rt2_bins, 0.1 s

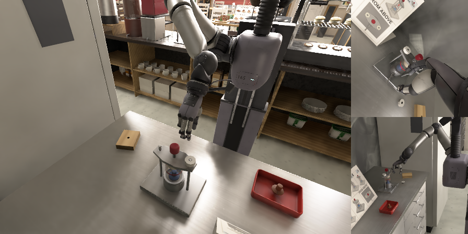R 513 -82 161, 1 0 -100, 100 -1 1, 38, tips 13 13 105, 20 65 105, 5 64 105, -8 34 55. Base. Camera 888 68 510, -71 -38 -59, -48 87 2

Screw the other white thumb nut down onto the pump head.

0 127 113 116 129 128 122 133 128 128 128 128 128 128 128 128 128 128 128 128 128 128 128
